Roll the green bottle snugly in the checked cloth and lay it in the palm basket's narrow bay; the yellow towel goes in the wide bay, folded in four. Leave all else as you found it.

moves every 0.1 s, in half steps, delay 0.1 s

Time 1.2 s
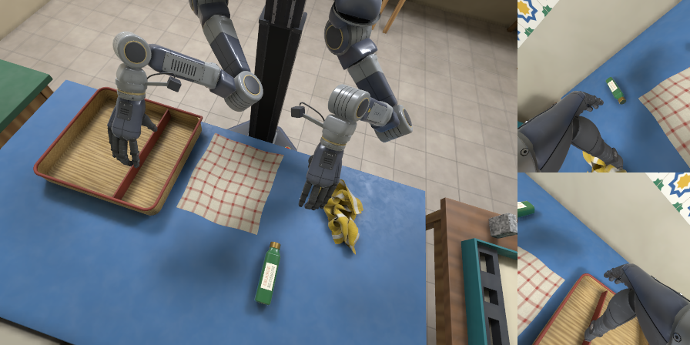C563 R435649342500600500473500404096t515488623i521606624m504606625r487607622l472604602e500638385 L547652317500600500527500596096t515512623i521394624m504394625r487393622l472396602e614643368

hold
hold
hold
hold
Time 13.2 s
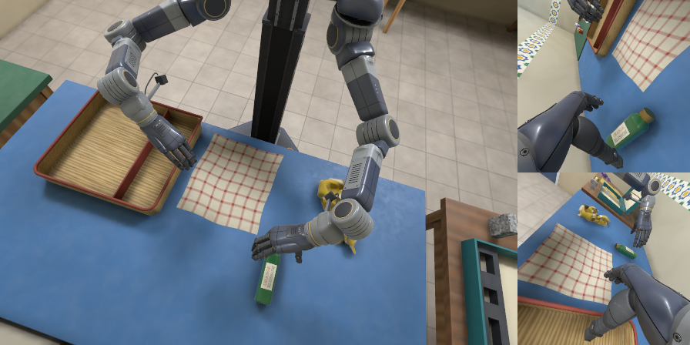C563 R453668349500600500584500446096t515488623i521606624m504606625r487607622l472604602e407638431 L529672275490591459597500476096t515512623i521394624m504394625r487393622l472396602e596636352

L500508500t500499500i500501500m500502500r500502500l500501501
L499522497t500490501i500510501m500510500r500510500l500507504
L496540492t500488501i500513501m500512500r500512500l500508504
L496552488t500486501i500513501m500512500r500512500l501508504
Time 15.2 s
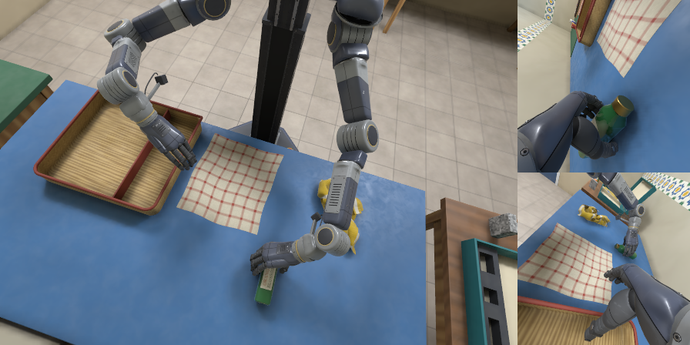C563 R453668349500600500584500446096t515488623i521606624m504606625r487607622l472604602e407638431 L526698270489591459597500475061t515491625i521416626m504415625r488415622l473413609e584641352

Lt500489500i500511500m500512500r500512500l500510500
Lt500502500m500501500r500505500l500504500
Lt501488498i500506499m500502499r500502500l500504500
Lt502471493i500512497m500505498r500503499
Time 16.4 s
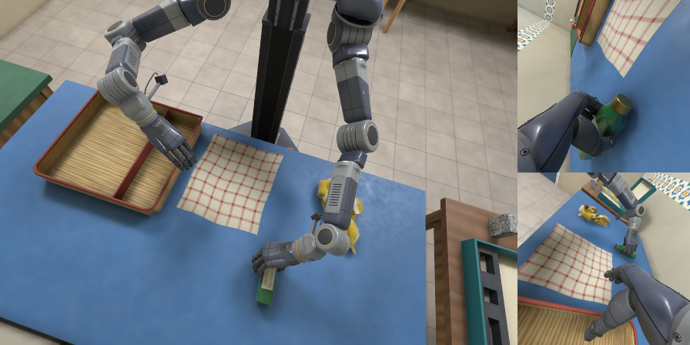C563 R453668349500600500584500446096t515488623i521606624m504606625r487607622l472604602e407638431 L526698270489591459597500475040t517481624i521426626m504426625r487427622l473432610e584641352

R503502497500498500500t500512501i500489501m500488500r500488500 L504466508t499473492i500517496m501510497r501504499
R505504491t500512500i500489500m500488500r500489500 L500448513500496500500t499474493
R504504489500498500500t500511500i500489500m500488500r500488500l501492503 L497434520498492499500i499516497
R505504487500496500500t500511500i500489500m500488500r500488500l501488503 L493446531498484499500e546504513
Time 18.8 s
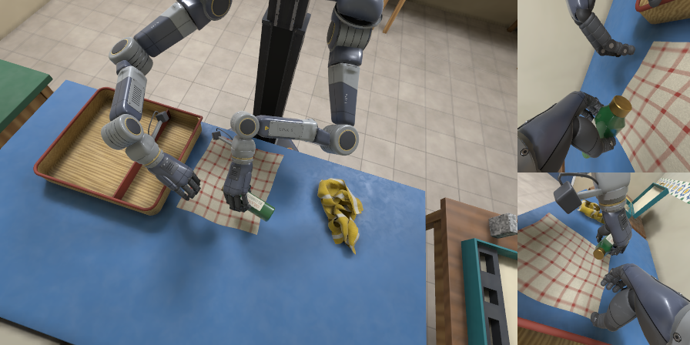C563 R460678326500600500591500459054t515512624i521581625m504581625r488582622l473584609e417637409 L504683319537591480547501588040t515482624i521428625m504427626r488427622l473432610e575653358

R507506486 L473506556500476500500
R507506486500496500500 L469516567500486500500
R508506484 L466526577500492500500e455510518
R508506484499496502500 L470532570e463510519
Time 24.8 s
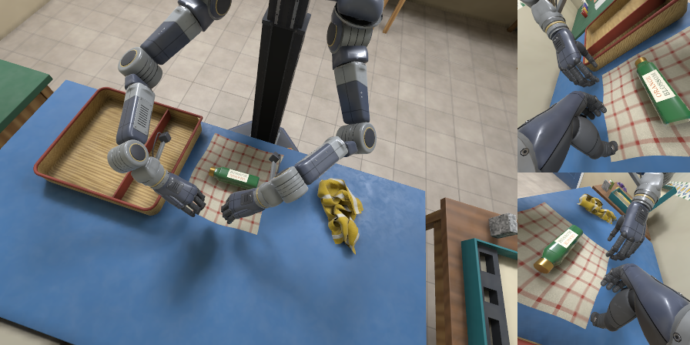C563 R463686317500600500594500465054t515512624i521581625m504581625r488582622l473584609e426637399 L505686308505600495600495497059t515490625i521417626m504416626r488416622l472414610e586648356

R501500503 L511502476507528505500
L508500484503518503500
L505498491501510503500
hold
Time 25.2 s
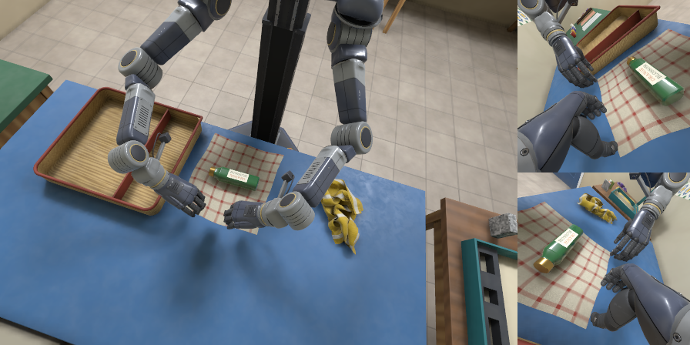C563 R463686317500600500594500465054t515512624i521581625m504581625r488582622l473584609e426637399 L507686303501600500597499477059t515490625i521417626m504416626r488416622l472414610e580643352

hold
hold
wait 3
L501498504
hold
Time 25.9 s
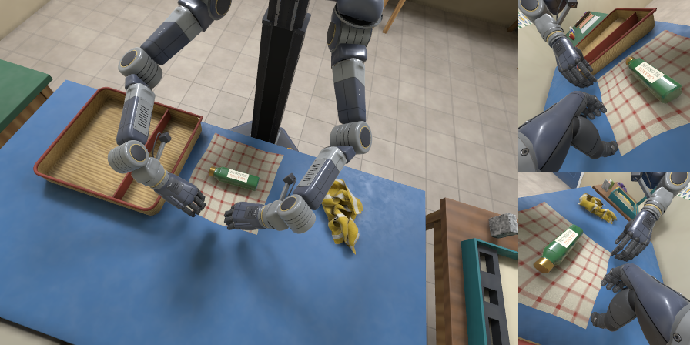C563 R463686317500600500594500465054t515512624i521581625m504581625r488582622l473584609e426637399 L507686302500600500597500475059t515490625i521417626m504416626r488416622l472414610e579643352

hold
hold
R501504503 L501504503t500497500i500501500m500501500r500502500l500503500
R499512502 L501512503t500490499i500504499m500503499
R499522502e506502496 L499522502t500496500i500501500m500502500e496498499
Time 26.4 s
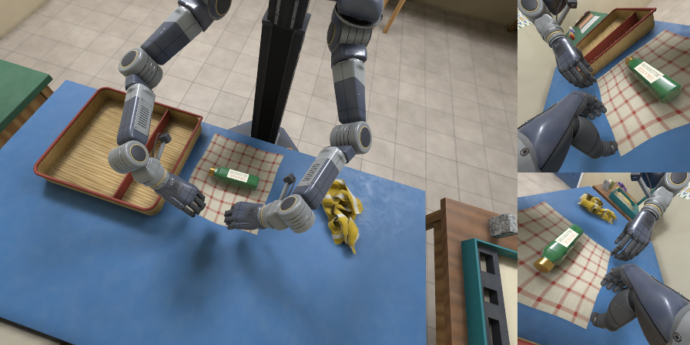C563 R463687317500600500594500465054t515512624i521581625m504581625r488582622l473584609e426637399 L507687303500600500597500475057t515489625i521418626m504417626r488417622l473416610e580643352

R502530501e508504496 L499530502t500501500m500501500
R501534503 L502534501i500499500
R501534503 L501536503500502500500
R501534503 L501534503
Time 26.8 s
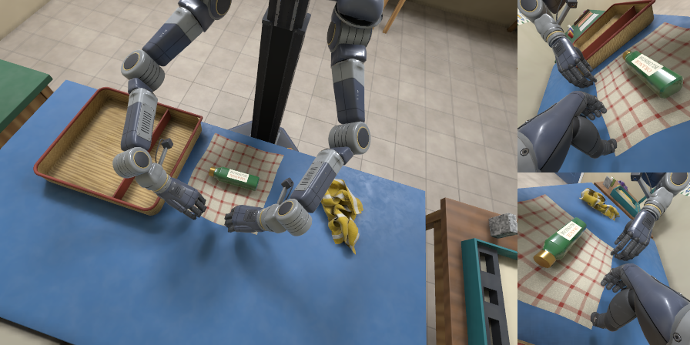C563 R463694317500600500594500465054t515512624i521581625m504581625r488582622l473584609e427639399 L507694302500600500597500475054t515487624i521419625m504418626r488418622l472417610e579644352

R501532503 L499532502
R499524502 L499524502
R499514502 L501514503
R501506503
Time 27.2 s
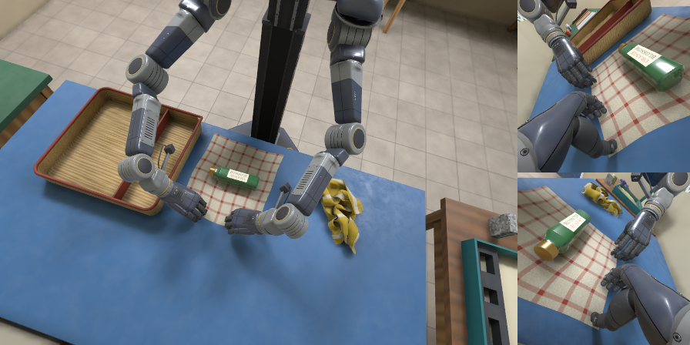C563 R463700316500600500594500465054t515512624i521581625m504581625r488582622l473584609e429642399 L507700302500600500597500474054t515487624i521419625m504419625r488418622l472417610e577646353

L503504503
Rt501500500
hold
Rt501505500i500496500m500496500r500496500l500497500 Lt500496500i500504500m500504500r500504500l500503500
R502504501i500495500m500495500r500495500l500496500 L499506502t500495500i500505500m500505500r500505500
R504506501t500505500i500495500r500495500l500496500 L499506504i500505500r500505500l500503500
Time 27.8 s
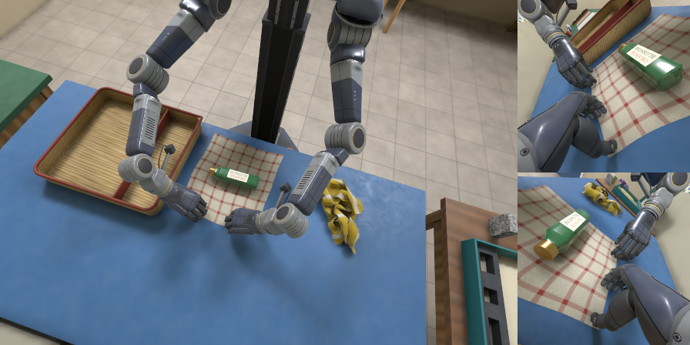C563 R463700316500600500594500465053t515512624i521580625m504581625r488581622l473583609e430642398 L507700302500600500597500474053t515487624i521420625m504419625r488419622l472418610e577646353

R504506501t500505500i500495500m500495500r500495500l500496500 L499506504t500495500i500505500m500505500r500505500l500503500
R504506501i500495500m500495500r500495500l500496500 L499508502i500505500m500505500r500505500l500503500
R504508501i500495500m500495500r500495500l500496500 L497508501t500496500i500505500m501505500r500505500l500503500
R504508501t500505500i500495500m500495500r500495500l500496500 L499508504t500495500i500505500m500505500r500505500l500503500
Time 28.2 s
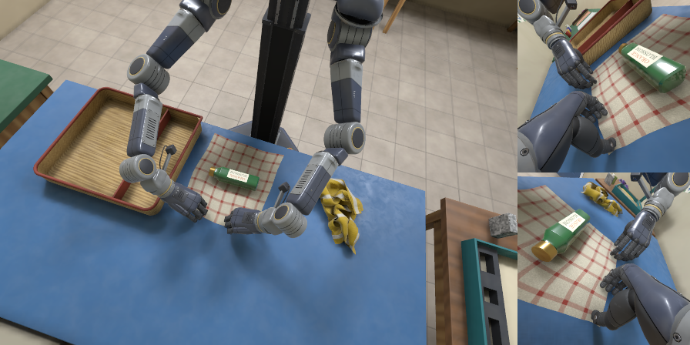C563 R464700316500600500594500465045t515516624i521576626m504575625r488574622l472577609e430642398 L506700303500600500597500474046t515484624i521425625m504423625r488426622l472422610e576646353

R504508501i500494500m500495500r500495500l500496500 L499508502i500505500m500505500r500505500l500504500
R504508501t500505500i500494500m500495500r500495500l500496500 L499510502t501495500i500505500m500505500r500505500l500504500
R502508501t500505500i500494500m500495500r500495500l500495500 L499510504t501495500i500506500m500505500r500505500l500504500
R502508501t500505500i500494500m500495500r500495500l500495500 L499510504t500494500i500506500m500505500r500505500l500504500
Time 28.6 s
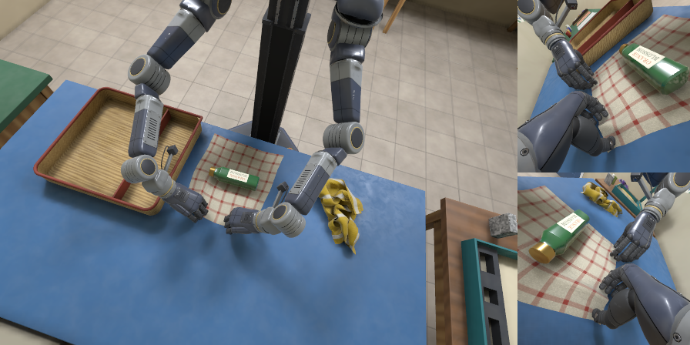C563 R465700316500600499594500465037t515519624i521571626m504570625r488568622l472572609e431642397 L505700303500600500597500474038t515481625i521429626m504428625r488433622l472426610e575646353

R502508501t500506500i500493500m500495500r500495500l500495500 L499510502t500494500i500506500m500505500r500505500l500505500
R502508501t501506500i500493500m500495500r500495500l500495500 L499510502t500494500i500507500m500505500r500505500l500505500
R502508501t501506500i500492499m500495500r500494500l500495500 L499510502t500494500i500507500m500505500r500505500l500505500
R501510503t500506500i500496499m500495500r500494500l500494500 L499510502t500494500i500503499m500505500r500505500l500506500
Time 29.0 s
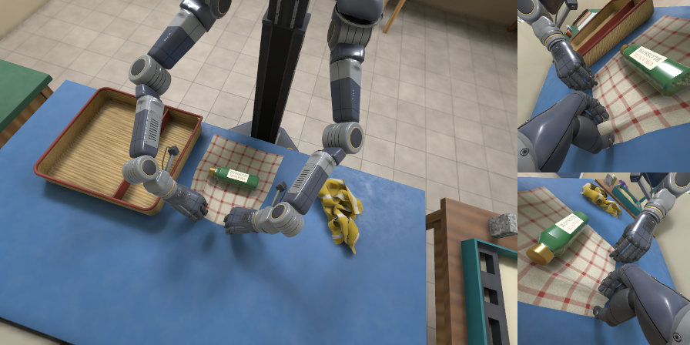C563 R466700315500600499594499465026t515525625i521567626m504564626r488562622l472566609e431642397 L504700303499600500597501474027t515476625i521434626m504434625r488439622l472432610e575646353

R501510503t500506500m500495500r500494500l500494500 L501510503t500494500m500506500r500505500l500506500
R502508501t500506500m500494500r500494500l500494500 L501510503t500494500m500506500r500505500l500506500
R506508500t500507500m500494500r500494500l500494500 L497510503t500493500m500506500r500505500l501506500
Rt500507499m500494499r500494500l501494500 L497510503t501492499m500506499r500506500l501506500
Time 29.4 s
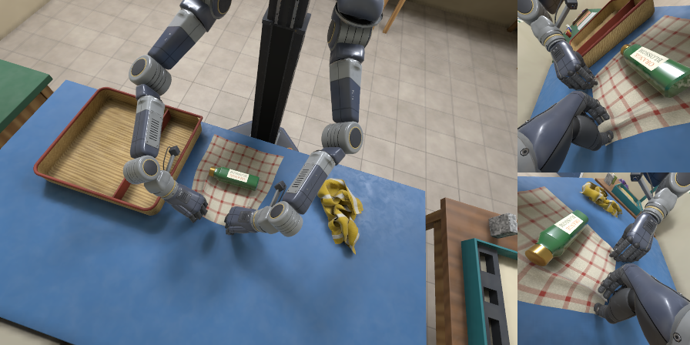C563 R466700315500600500594500465016t515530625i521563625m504558626r488554622l472558609e432642397 L503700303500600500597500474017t514470625i521436625m504440626r488445622l472440610e574646353

R502508501t500508499m500494499r500495500l501494500 Lt501497499m500507499r500506500l500506500
Rt501507499m500494499l500494500 Lt501493498i500501500m500503499r500497500l500500499
Rm500499500 L503508503t501487496i500504499m501503498
Rt501506500m500500499 L504508501t502482495i499506498m501504498
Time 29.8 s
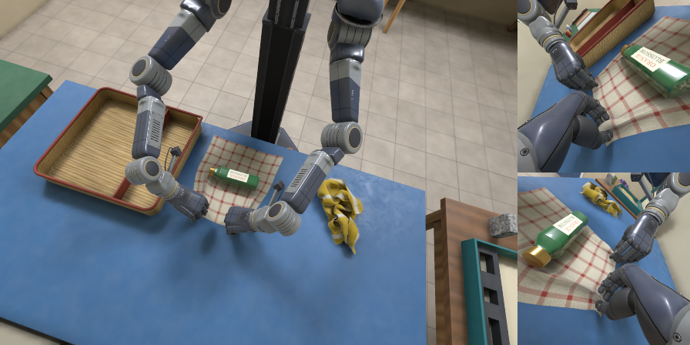C563 R467700315500600500594500465008t514536625i521563625m504553626r488548622l472551610e432642396 L502700303500600500597500474014t514469625i521437625m504443626r488451622l472446609e574646353

Rt500504500 Lt502483495i499506498
Rt501506498i500497499m500496499r500504500l501505500
Rt501511496i500493498m501493498l501504500 Li500504499
Rt502515494i500492498m501491497
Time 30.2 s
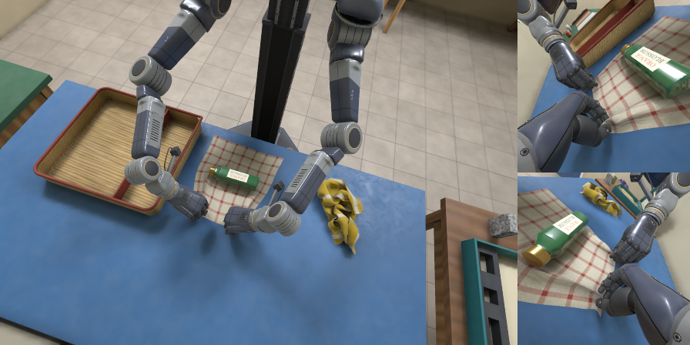C563 R467700315500600500594500465005t515539625i521562625m504555626r488548622l472550610e432642396 L502700304500600500597500474000t516457622i520441624m504443625r488446622l472444609e574646353

Rt501513495 Lm500504499
R498506506502502501500
R497502508 L505500504i500503499m500505499
R501494509 L505494508
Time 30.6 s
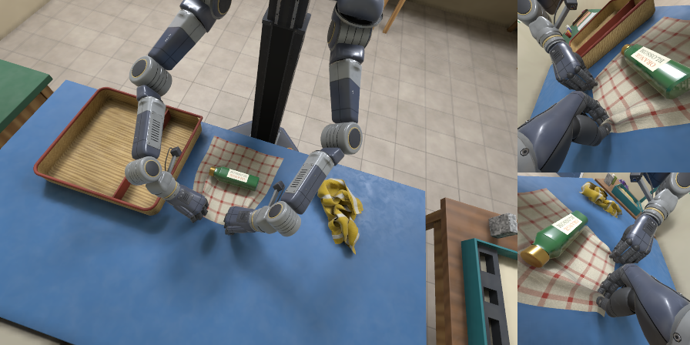C563 R467700315500600499594500465000t515542624i521558624m504553626r488551622l473553610e432642396 L502700303499600500597500474000t516457622i521441624m504443625r488446622l472444609e574646353

R504480512 L504480512
R507466515 L505466517l500501500
R505466515 L505466517r500501500
R506476513 L502474513
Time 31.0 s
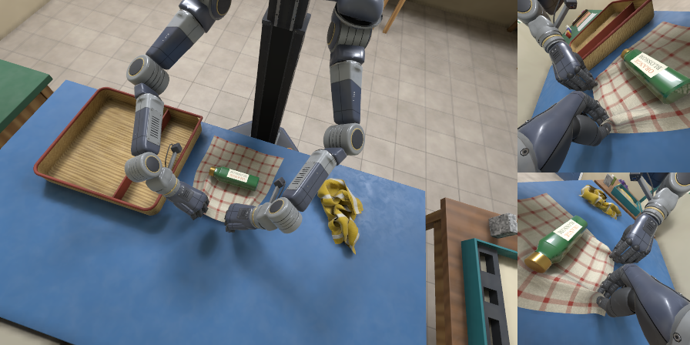C563 R468697316500600500593500464000t516543623i521559625m504553626r488551622l473553610e430641398 L503697305500600500597500474000t516457622i521441624m504443626r488446622l472444609e577647354

R504486508 L502486507
hold
hold
hold
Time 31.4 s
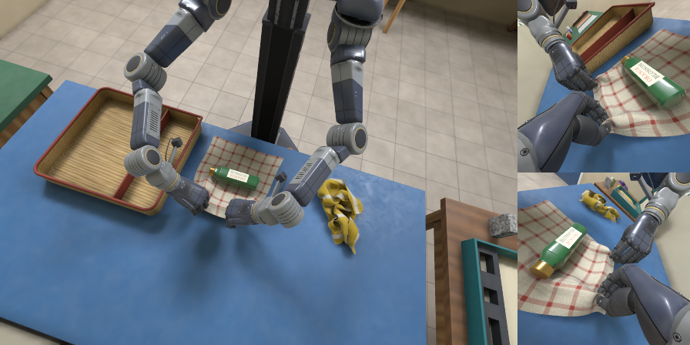C563 R469693318500600500593500464000t516543623i521559625m504553626r488551622l473553610e428641399 L503693307500600500597500474000t516457622i521441624m504444626r488447622l472444609e579647354

R505486510496500501500 L503486510495500502500
R508472520489500502500 L506472519488500504500
R511458534479500505500e463506544 L511458534481500506500
R516448549473502509500e455506560 L514448548473500509500
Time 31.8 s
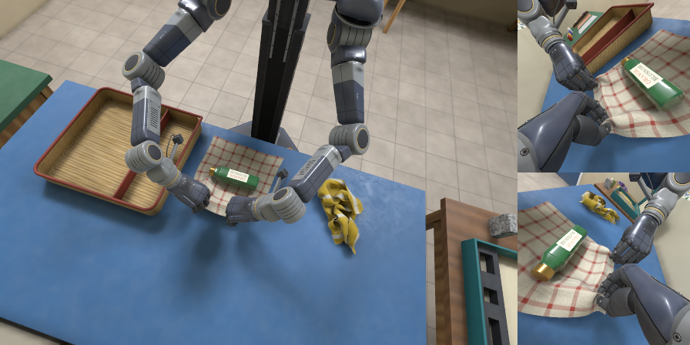C563 R469690319499600496593500464000t516543623i521559625m504553626r488551622l473553610e426642402 L503690308499600496597500474000t516457622i521441624m504444626r488447622l472444609e582648355

R520450563469502510500e458514570 L520448561469500510500
R525458571467500509500e466520575 L523458570468500512500e563538549
R526472573466500511500 L524472575468502512500
R526486575468500512500 L523484577466502511500
